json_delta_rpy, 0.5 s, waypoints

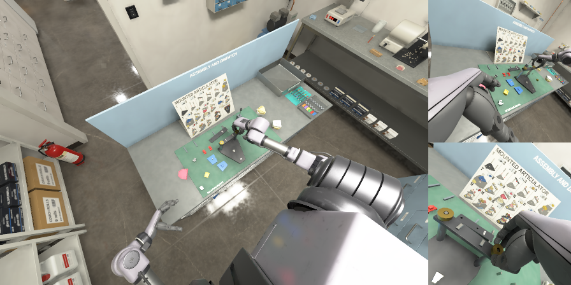R 386 -470 150, 3 0 -100, 99 -14 3, 18, tips 14 29 124, 22 62 125, 5 63 125, -12 42 56, -28 39 52. L 298 94 244, -50 -67 -55, -86 47 21, 96, tips 15 12 123, 26 -105 124, 5 -106 125, -16 -106 122, -40 -102 103. Base. Head -48 66. Camera 200 -44 962, 27 -30 -91, -74 -67 0

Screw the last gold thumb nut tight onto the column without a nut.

{"right": {"position": {"x": 0.0, "y": 0.0, "z": -2.0}, "rotation": {"roll": -0.5, "pitch": -0.5, "yaw": -62.8}, "grip": 0.05, "thumb": {"thumb_x": 2.4, "thumb_y": 13.9, "thumb_z": -4.5}, "index": {"index_x": -0.9, "index_y": -6.4, "index_z": -2.4}, "middle": {"middle_x": 0.0, "middle_y": -6.4, "middle_z": -2.8}, "ring": {"ring_x": 0.2, "ring_y": -0.9, "ring_z": 0.4}, "little": {"little_x": 0.4, "little_y": -0.8, "little_z": 0.6}}, "left": {"position": {"x": -0.1, "y": 0.5, "z": -0.6}, "rotation": {"roll": 0.0, "pitch": 0.0, "yaw": 0.5}, "index": {"index_x": 0.0, "index_y": 0.1, "index_z": 0.0}, "middle": {"middle_x": 0.0, "middle_y": 0.1, "middle_z": 0.0}}, "base": {"forward": 0.0, "left": -0.1, "turn_left": 0.0}}
